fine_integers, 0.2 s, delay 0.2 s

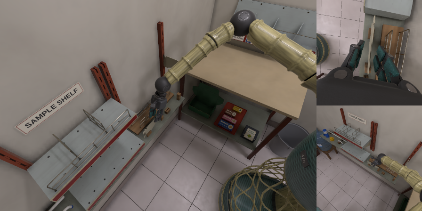R 851 -179 111, 17 30 -94, 87 -49 0, 37. Base. Camera 617 352 951, 22 -58 -79, -96 -29 -6
85100,-17937,11101,-25355,-14756,-4535,3658,0,0,0

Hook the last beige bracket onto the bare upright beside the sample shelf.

86143,-17108,7872,-24057,-16464,-4386,3663,5,0,-1
